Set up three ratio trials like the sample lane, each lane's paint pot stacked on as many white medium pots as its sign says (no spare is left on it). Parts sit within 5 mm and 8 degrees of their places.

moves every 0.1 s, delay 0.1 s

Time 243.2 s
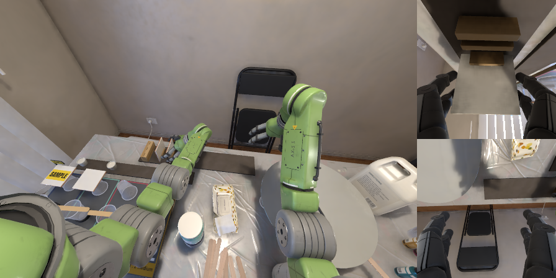C549 R560617352503594534401498514126t518426647i518574647m482574647r482426647e553603268 L444676384424564510486500401098t518557647i518443647m482444647r482556647e470614306

Lt500504500m500502500r500498500
Lt500498502i500512501m500508501r500492501
Lt500491502i500520501m500515500r500485500
L499494499t500488502i500522501m500517500r500482500
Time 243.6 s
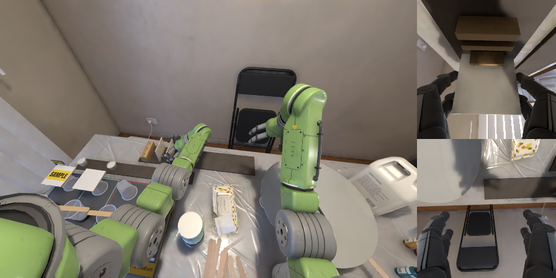C549 R560617352503594534401498514126t518426647i518574647m482574647r482426647e553603268 L444676384424564510486500401096t518558647i518445647m482453647r482549647e470614306

L499486499t500489501i500522500m500512500
L499472499500500498500m500509500r500487500
L499459498499500493500
L494454494498500488500
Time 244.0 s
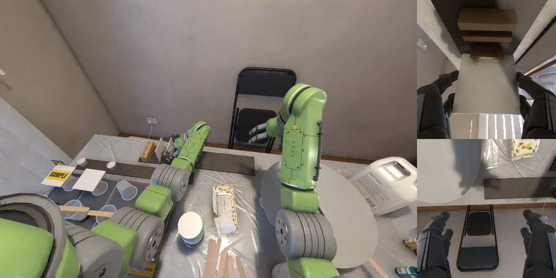C549 R560617352503594534401498514126t518426647i518574647m482574647r482426647e553603267 L444671384425565510486500401095t518557648i518446647m482457647r482546647e470614304

L486459487498500483500
L478470480497499481500
L474481476497499480500
L471489474496500479500
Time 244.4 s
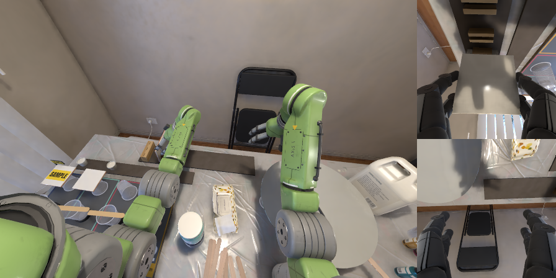C549 R560617352503594534401498514126t518426647i518574647m482574647r482426647e553603268 L439655379443582508486500401095t518557648i518446647m482457647r482546646e460612296

L470494473496500479500
L471496473497499480500
L471498473497499480500
L471499473497500479500
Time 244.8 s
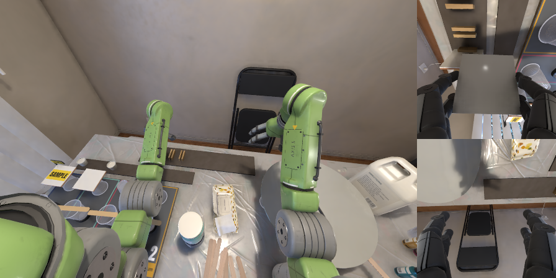C549 R560617352503594534401498514126t518426647i518574647m482574647r482426647e553603268 L429653369466594505486500401095t518557648i518446647m482457647r482546646e452611290

L470501472497500479500
L469502472496500480500
L469503471496500480500
L473504475497500483500e478495496
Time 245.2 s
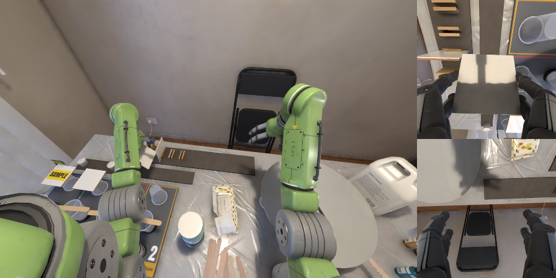C549 R560617352503594534401498514126t518426647i518574647m482574647r482426647e553603268 L418654358494600501486500401095t518557648i518446647m482457647r482546646e442609285

L481507481498500487500
L490506489499500492500
L497502495
hold
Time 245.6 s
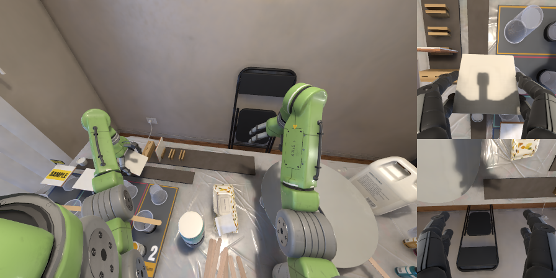C549 R561617353503594534401498514126t518426647i518574647m482574647r482426647e554602268 L410656350514599498486500401095t518557648i518446647m482457647r482546646e436607283

hold
hold
hold
hold
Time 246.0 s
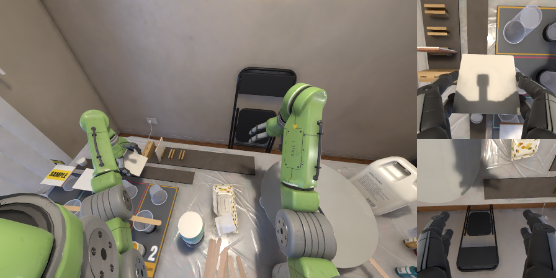C549 R560617352503594534401498514126t518426647i518574647m482574647r482426647e554602268 L410656350515599498486500401095t518557648i518446647m482457647r482546646e435607283

L501499499
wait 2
R501497499e500497501 L501496499e500498501
R501491499e500491501 L501490499e500491501
R501483498e500484501 L501482499e500483501
R501476498e500478501 L501475499e500477502
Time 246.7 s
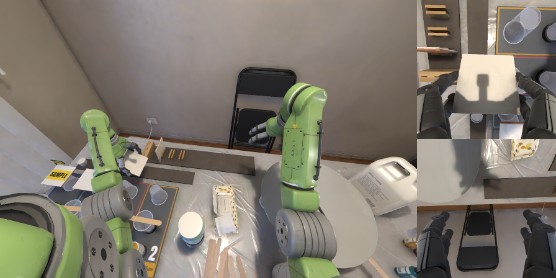C549 R561617353503594534401498514126t518426647i518574647m482574647r482426647e554602268 L410656350515599498486500401095t518557648i518446647m482457647r482546646e435607283

R500471498e500474502 L501471498e500474502
R500473499e500474502 L500472499e500474502
R501475499e500476501 L500475499e500476502
R501477499e500477501 L500476499e500477502
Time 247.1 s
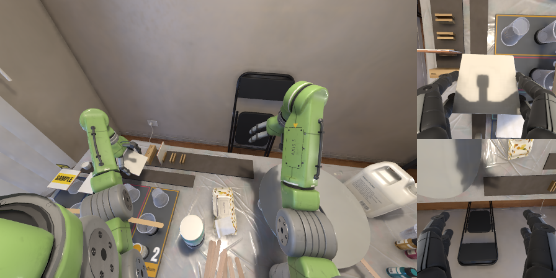C549 R560616352503594534401498514126t518426647i518574647m482574647r482426647e554602268 L410655350514599498486500401095t518557648i518446647m482457647r482546646e435606283

R501480499e500480500 L501479499e500479501
R501488498e500487499 L501487499e501485500
Le500493501
hold
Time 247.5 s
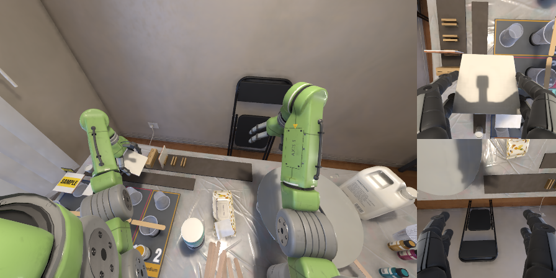C549 R561617352503594534401498514126t518426647i518574647m482574647r482426647e554602268 L410655350514599498486500401095t518557648i518446647m482457647r482546646e435606283

hold
hold
R500499499
L499501496500500499500
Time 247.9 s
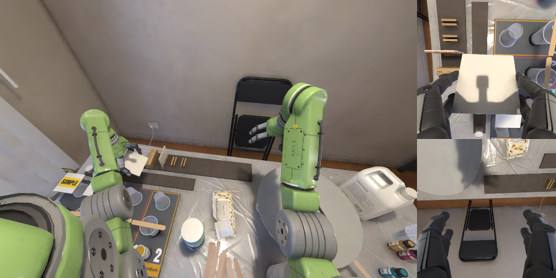C549 R561617352503594534401498514126t518426647i518574647m482574647r482426647e554602268 L410656350515599498486500401095t518557648i518446647m482457647r482546646e435606283

L497506492499500496500
L494513485499500492500
L490521479498500487500
L487527475498500484500
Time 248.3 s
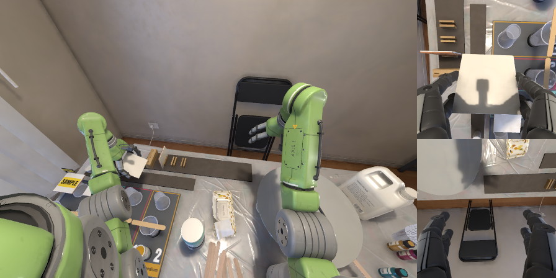C549 R560617352503594534401498514126t518426647i518574647m482574647r482426647e553602268 L409659348520598497486500401095t518557648i518446647m482457647r482546646e434607282

L486528474498500482500
L486528474497500482500
L487529475497500482500
L489529477498500484500
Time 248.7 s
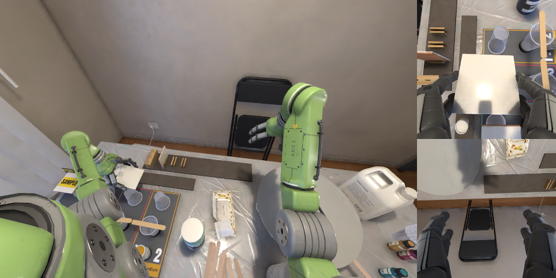C549 R560617353503594534401498514126t518426647i518574647m482574647r482426647e554602268 L404672336546588493486500401095t518557648i518446647m482457647r482546646e423609282

L491527480498500486500
L493523485498500489500
L497517491499500494500
L500511496500500498500
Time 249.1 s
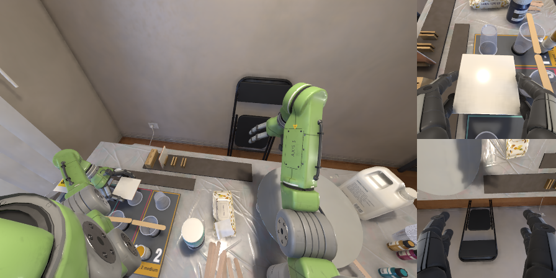C549 R561617352503594534401498514126t518426647i518574647m482574647r482426647e554602268 L401682330562578491486500401095t518557648i518446647m482457647r482546646e416611284

hold
hold
hold
Lt500490500r500487501
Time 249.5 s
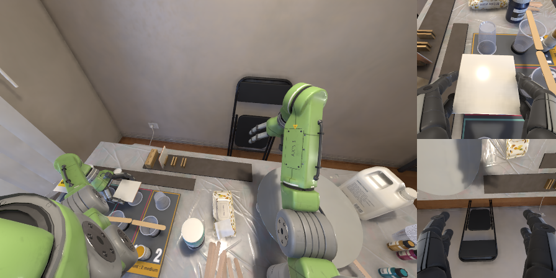C549 R561617352503594534401498514126t518426647i518574647m482574647r482426647e554602268 L401685329563577491486500401095t518557648i518446647m482457647r482546646e414612284

L500501499500499500500
L501504500499499500500
L501505500
L501505500
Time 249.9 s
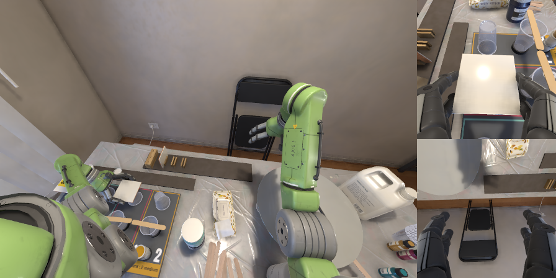C549 R561617352503594534401498514126t518426647i518574647m482574647r482426647e554602268 L401686329564577491486499401095t518557647i518446647m482457647r482547647e414613285

L501504499
hold
hold
hold
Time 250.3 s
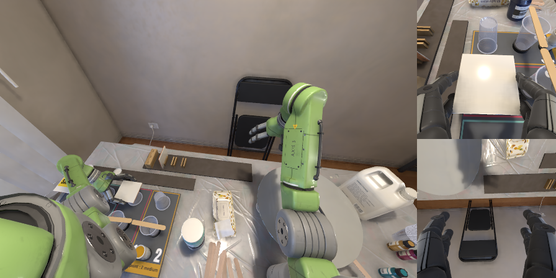C549 R561617352503594534401498514126t518426647i518574647m482574647r482426647e554602268 L401688329563577491486499401095t518557647i518446647m482457647r482547647e414614285

L501499499t500495501i500511501m500505501r500493501
Lt500499500i500500501m500500501r500500501
Lt500501500i500499500m500499500r500501500
Lt500502500i500499500m500500499
Lt500502500i500499500m500499500r500501500
Lt500503500i500498500r500501500
Lt500505500i500492500m500487500r500511500
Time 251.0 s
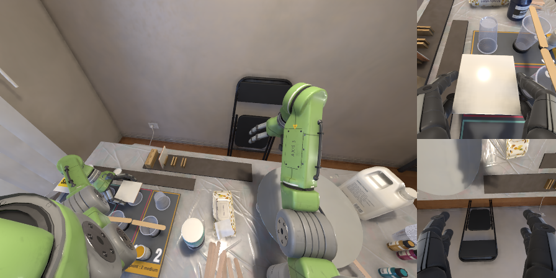C549 R561617352503594534401498514126t518426647i518574647m482574647r482426647e554602268 L401688329563577491486499401100t518560647i518443647m482453647r482550647e414614285

Lt500509499i500486499m500478498r500519499
Lt500506499m500480498
Li500495499m500491499r500507499
Lt500499500i500501500m500499500
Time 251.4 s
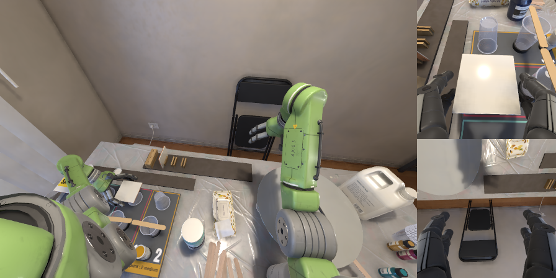C549 R561617353503594534401498514126t518426647i518574647m482574647r482426647e554602268 L401688329563577491486499401121t518568646i518431647m482434646r482567647e414614285

Li500503500
hold
hold
L497495499
Re500499501 L491488500e494495503
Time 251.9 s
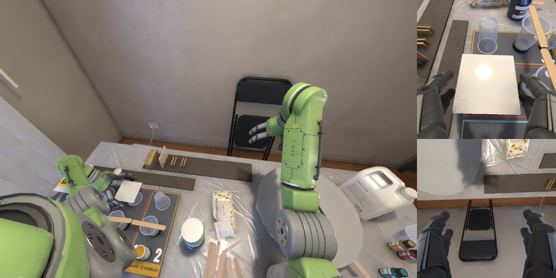C549 R561617353503594534401498514126t518426647i518574647m482574647r482426647e554602268 L401688329563577491486499401118t518567646i518433647m482432646r482567646e414613285

L485479502e489488505
L480472502e486483507
L483468504500500503500e493484504
L495468507501500509500
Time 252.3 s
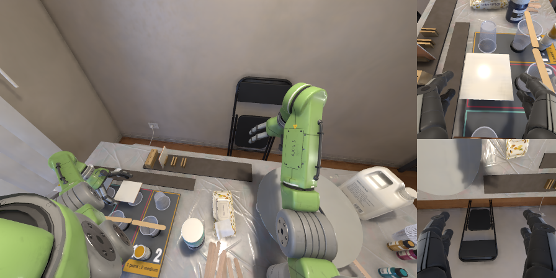C549 R561617353503594534401498514126t518426647i518574647m482574647r482426647e554602268 L395681330563577491487499401117t518567646i518433647m482432646r482567646e410610286

L510473514502500515500
L521481521502500518500
L527488526503500519500
L529493528503500520500
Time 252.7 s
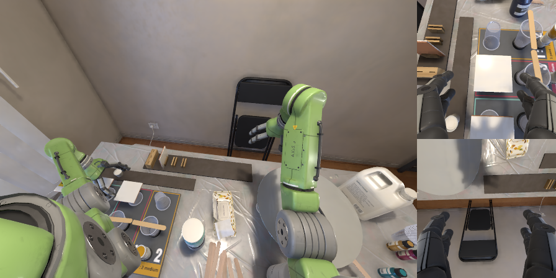C549 R561617353503594534401498514126t518426647i518574647m482574647r482426647e554602268 L396671336548587493487499401118t518567646i518433647m482432646r482567646e419608285

L528496527503500520500
L527498527503500520500
L527499527503500520500
L528499527503501520500
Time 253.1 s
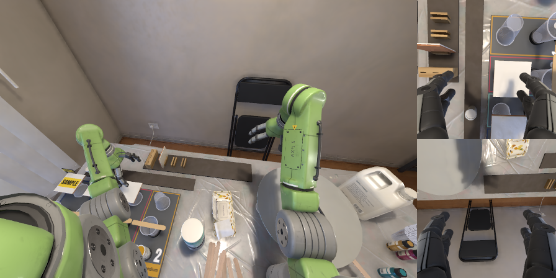C549 R560618352503594534401498514126t518426647i518574647m482574647r482426647e554602268 L408670349518598497487499401118t518567646i518433647m482432646r482567646e435615284

L529500527504501520500
L530502528504500520500
L526505524503500518500
L518507517502500513500
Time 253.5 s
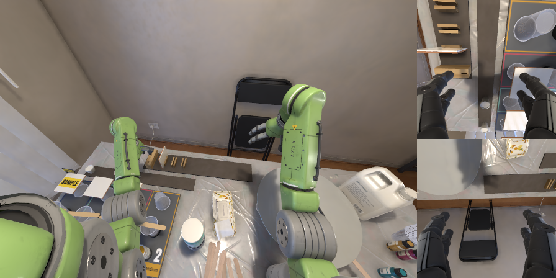C549 R560618352503594534401498514126t518426647i518574647m482574647r482426647e553602268 L418670361489599501487499401118t518567646i518433647m482432646r482567646e444619287

L509506509502500508500
L504503503
hold
hold
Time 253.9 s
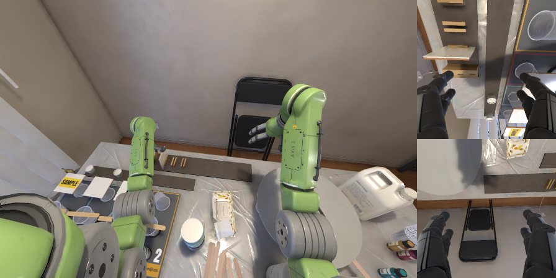C549 R560618352503594534401498514126t518426647i518574647m482574647r482426647e553602267 L422673365479598502487500401118t518567646i518433647m482432646r482567646e447620287

hold
L500499499 B502504500
B508513500
B515523499
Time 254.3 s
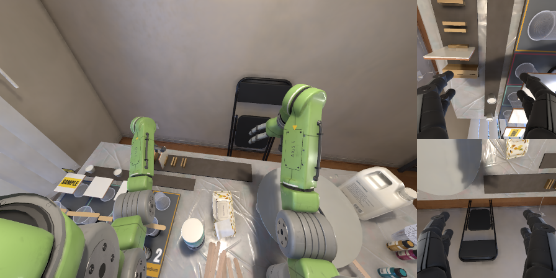C549 R560617353503594534401498514126t518426647i518574647m482574647r482426647e553602268 L422672365479598503487500401118t518567646i518433647m482432646r482567646e446620288

B517527499
B512520500
hold
hold
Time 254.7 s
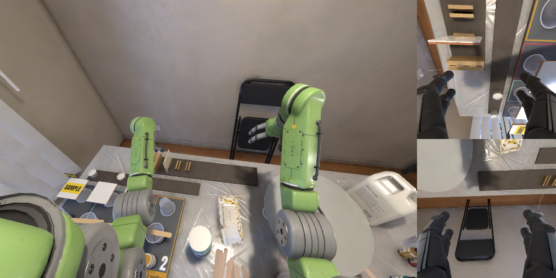C549 R561618352504594533401499514126t518426647i518574647m482574647r482426647e556602265 L423674364480598502487499401118t518567646i518433647m482432646r482567646e449620285

hold
hold
hold
hold
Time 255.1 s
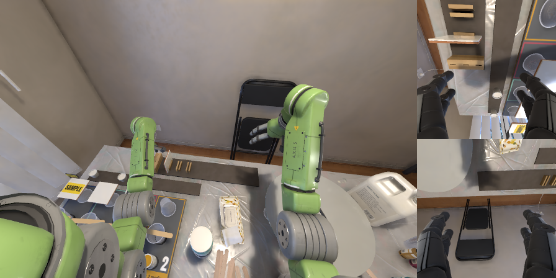C549 R560617353503594535401498514126t518426647i518574647m482574647r482426647e552603269 L421671366479598503487501401118t518567646i518433647m482432646r482567646e445620289

hold
hold
hold
hold
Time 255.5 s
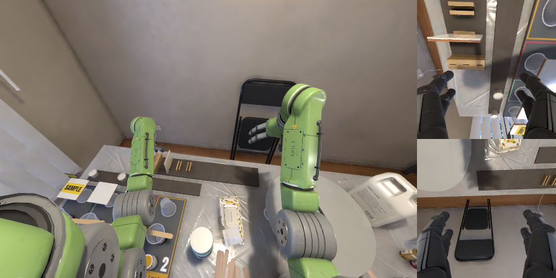C549 R561618352503594534401499514126t518426647i518574647m482574647r482426647e554602267 L422673364479598502487500401118t518567646i518433647m482432646r482567646e448620286

L510498501501500503500
L517500507501500506500
L528501514501500511500
L537501518502500515500
